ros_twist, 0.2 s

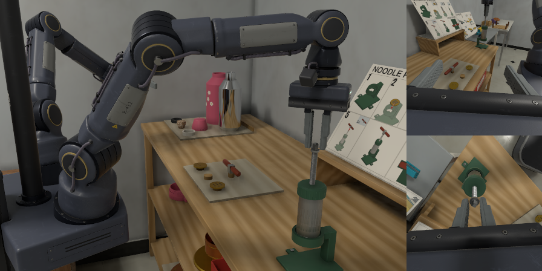R 387 -581 295, 1 0 -100, -44 90 -1, 18. L 428 214 285, 7 -99 -13, -100 -6 -5, 110. Base. Camera -262 -1044 546, 59 75 -30, 79 -61 0

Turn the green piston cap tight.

right_twist: {linear: {x: 0.000, y: 0.001, z: 0.000}, angular: {x: 0.01, y: 0.01, z: 2.13}}
right_gripper: {position: 0.018}
left_twist: {linear: {x: 0.000, y: 0.000, z: 0.000}, angular: {x: 0.00, y: 0.00, z: 0.00}}
left_gripper: {position: 0.110}
cmd_vel: {linear: {x: 0.000, y: 0.000}, angular: {z: 0.00}}
